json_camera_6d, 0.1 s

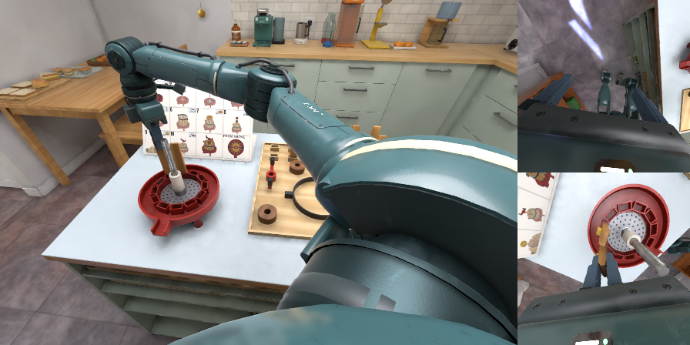R -262 -77 579, 0 76 65, 62 51 -60, 11. L -438 134 105, 0 75 66, 65 -50 58, 110. Base. Head -50 41. Camera 511, 0 -75 -66
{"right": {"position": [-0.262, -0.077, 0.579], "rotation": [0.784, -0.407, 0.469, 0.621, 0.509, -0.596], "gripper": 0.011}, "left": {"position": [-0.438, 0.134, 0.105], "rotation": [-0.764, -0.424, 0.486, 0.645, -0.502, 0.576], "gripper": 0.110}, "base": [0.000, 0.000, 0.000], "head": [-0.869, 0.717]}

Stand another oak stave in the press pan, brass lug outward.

{"right": {"position": [-0.262, -0.073, 0.584], "rotation": [0.784, -0.402, 0.474, 0.621, 0.513, -0.592], "gripper": 0.006}, "left": {"position": [-0.438, 0.134, 0.105], "rotation": [-0.764, -0.424, 0.486, 0.645, -0.502, 0.576], "gripper": 0.110}, "base": [0.000, 0.000, 0.000], "head": [-0.867, 0.717]}
